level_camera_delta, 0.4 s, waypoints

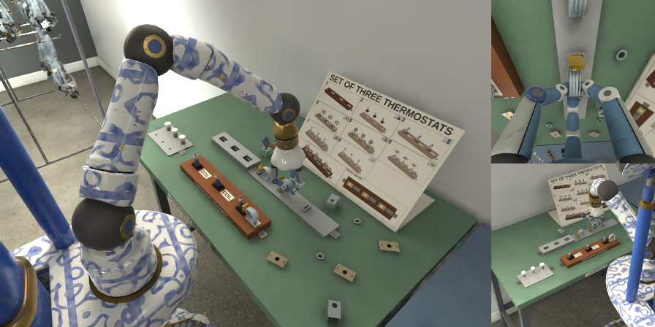R 115 654 662, 12 99 -6, 99 -11 13, 3, tips 0 -8 146, 8 3 146, -10 6 147. Base. Camera 1559, -1 65 76, 100 2 0

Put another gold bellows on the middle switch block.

R415483496499500496497t500507497i491496495m512493493 B500500500
